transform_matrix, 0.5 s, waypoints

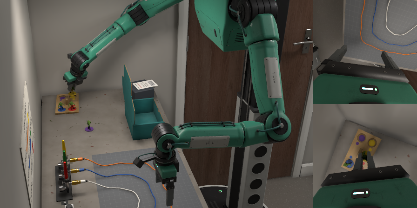R 669 -465 912, 22 -42 -88, -88 -47 0, 14. L 477 503 992, 0 0 -100, 0 -100 0, 110. Base. Camera 824 1594 1966, -24 -84 -49, -96 28 1
right matrix: 0.410 -0.885 0.222 0.669 -0.777 -0.466 -0.422 -0.465 0.477 0.001 -0.879 0.912; gripper: 0.014
left matrix: 1.000 0.000 -0.002 0.477 0.000 -1.000 -0.002 0.503 -0.002 0.002 -1.000 0.992; gripper: 0.110
base: 0.000 0.000 0.000

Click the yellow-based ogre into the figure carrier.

right matrix: 0.348 -0.919 0.185 0.660 -0.814 -0.394 -0.426 -0.517 0.465 -0.003 -0.885 0.872; gripper: 0.000
left matrix: 1.000 0.000 -0.002 0.477 0.000 -1.000 -0.001 0.502 -0.002 0.001 -1.000 0.993
